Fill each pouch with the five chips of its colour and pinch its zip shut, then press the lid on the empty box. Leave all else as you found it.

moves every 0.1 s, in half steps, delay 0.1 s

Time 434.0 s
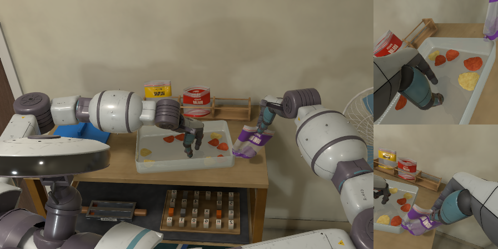C535 R551691517470594516510486599000t522549655i526569656m506563655e583660370 L494728535501600500446501416015t521467654i523418655m509446593e363671519

Lt499493499
hold
hold
Lt499493499
hold
Lt499492499i499501501
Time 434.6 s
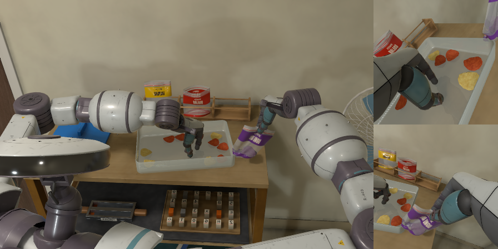C535 R551691517470594516510486599000t522549655i526569656m506563655e583660370 L494728535501600500446501416014t521466653i523418655m509446593e363671519

hold
hold
Lt500496499
Lt500498499i499498500
hold
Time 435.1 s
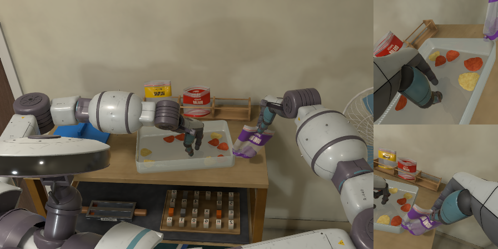C535 R551691517470594516510486599000t522549655i526569656m506563655e583660370 L494729536502600502446503416007t521461653i523421655m509446593e363672519

Lt500501500i499497500
Lt501502500
Lt501503501i499496500
Lt501504501
Lt501505502
Lt501506502i499496501
